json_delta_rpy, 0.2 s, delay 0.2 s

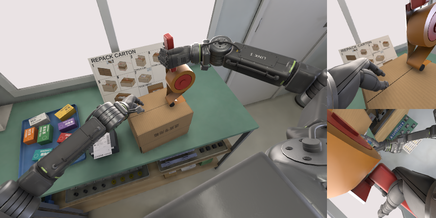R 565 -236 1236, 93 35 -13, -36 92 -12, 9, tips -9 2 102, 14 24 72, 5 24 68, -7 19 65, -16 26 67. L 510 -125 1050, -1 -51 -86, -97 21 -11, 22, tips 15 -32 105, 17 -61 109, 4 -72 105, -10 -79 102, -24 -80 90. Base. Head -26 53. Camera 122 -36 1571, 53 -26 -80, -44 -90 0

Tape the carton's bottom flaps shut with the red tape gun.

{"right": {"rotation": {"roll": -0.4, "pitch": 0.1, "yaw": 0.0}, "grip": 0.08}, "left": {"position": {"x": -4.0, "y": -5.0, "z": 2.2}, "rotation": {"roll": -0.1, "pitch": -3.1, "yaw": -1.8}, "grip": 0.18, "little": {"little_x": 0.1, "little_y": 2.3, "little_z": -0.7}}}
